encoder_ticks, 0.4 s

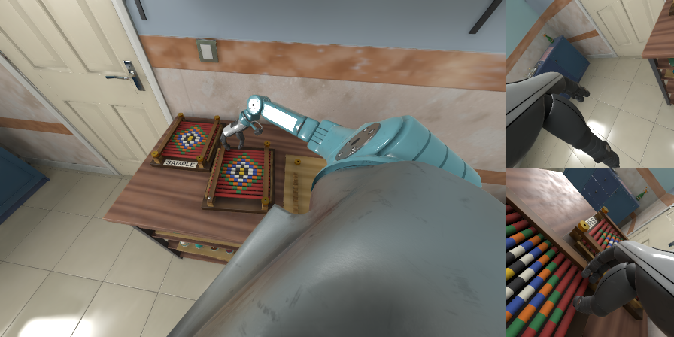R joints 28 50 -15 71 78 -62 -47, 504 -443 878, 0 -1 -100, 81 58 0, 33, tips 15 23 124, 24 71 125, 6 72 125. L joints 119 93 -105 142 68 -73 52, 367 336 1105, 0 0 -100, -100 0 0, 96, tips 15 12 123, 21 -106 124, 4 -106 125. Torso joints 367. Base. Head -52 51. Camera 96 -60 1417, 39 -49 -78, -78 -62 0
2362,2619,1876,2858,2932,1341,1508,33,15,23,124,24,71,125,6,72,125,3397,3111,858,3669,2820,1219,2643,96,15,12,123,21,-106,124,4,-106,125,367,0,0,2048,1461,2632

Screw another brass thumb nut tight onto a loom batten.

2418,2584,1848,2819,2909,1329,1501,34,15,24,124,24,70,125,6,72,125,3397,3111,858,3669,2820,1219,2643,96,15,12,123,21,-106,124,4,-106,125,367,0,0,2048,1462,2631
